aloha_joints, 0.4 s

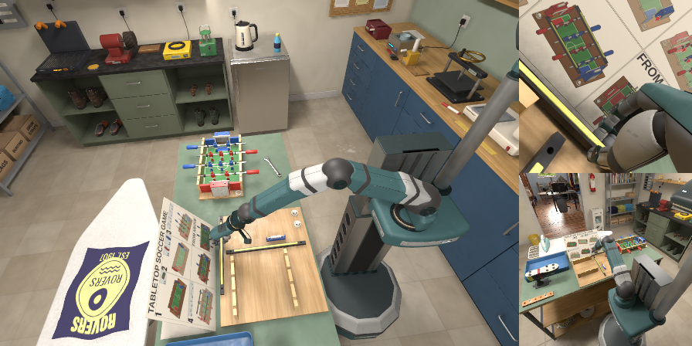R joints 94 59 72 8 -10, 21 -731 41, -11 -8 -99, 7 -99 7, 9, tips 15 34 125, 21 58 125, 4 58 126. Torso joints 680. Base. Camera 572 -559 1053, -68 1 -74, 6 100 -4
[1.636, 1.034, 1.249, 0.131, -0.175, 0.09, 0.015, 0.034, 0.125, 0.021, 0.058, 0.125, 0.004, 0.058, 0.126, 0.680, 0.000, 0.000, 0.000]

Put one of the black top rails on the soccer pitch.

[1.645, 0.898, 1.320, 0.194, -0.175, 0.00, 0.017, 0.051, 0.119, 0.021, 0.048, 0.122, 0.004, 0.051, 0.123, 0.680, 0.000, 0.000, 0.000]
